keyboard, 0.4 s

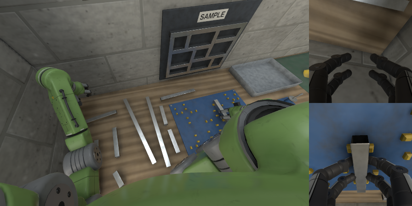R 454 663 328, -11 92 38, -96 0 -27, 19, tips 18 -17 146, 18 18 146, -18 18 146, -18 -17 146. L -416 524 378, -24 89 39, -86 0 -51, 35, tips 18 25 147, 18 -25 147, -18 -25 147, -18 25 147. Base. Camera 687, 0 85 52, 100 0 0

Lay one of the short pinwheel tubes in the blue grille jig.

R> f2 x13 thumb 0 -20 8 index 0 27 12 middle 0 27 12 ring 0 -26 12 L> d4 f9 s8 k1 e10
